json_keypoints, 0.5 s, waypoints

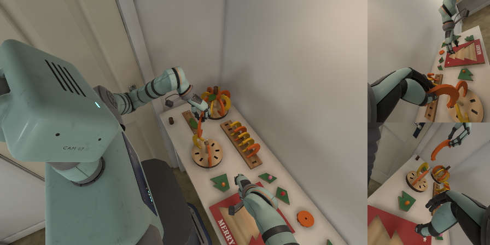R 358 -66 152, 0 0 -100, 34 94 0, 42, tips 13 12 105, 18 66 105, 3 67 105. L 340 218 285, -4 -5 -100, -75 66 0, 4, tips 12 -32 104, 20 -49 105, 5 -49 105. Base. Camera 132 -233 936, 17 57 -80, 91 -41 -10
{"right": {"points": [358.4, -65.7, 272.1, 347.4, -95.2, 152.2, 368.6, -37.0, 151.9], "thumb": [12.8, 12.0, 104.6], "index": [17.6, 66.4, 105.0], "middle": [3.5, 66.7, 105.3]}, "left": {"points": [345.4, 223.4, 404.5, 331.0, 225.8, 284.7, 349.2, 209.6, 284.7], "thumb": [12.1, -31.9, 104.4], "index": [19.7, -48.8, 105.0], "middle": [4.6, -48.9, 105.1]}, "base": [0.0, 0.0, 0.000]}

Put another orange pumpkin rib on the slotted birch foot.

{"right": {"points": [358.2, -65.6, 272.0, 347.2, -95.1, 152.1, 368.4, -36.8, 151.9], "thumb": [13.0, 12.3, 104.5], "middle": [3.5, 66.8, 105.3]}, "left": {"points": [314.5, 211.4, 360.2, 307.8, 220.5, 240.3, 313.4, 201.3, 240.2], "thumb": [14.3, -43.8, 100.2], "index": [18.9, -43.2, 103.1], "middle": [4.5, -43.5, 102.7]}, "base": [0.1, 0.0, 0.000]}
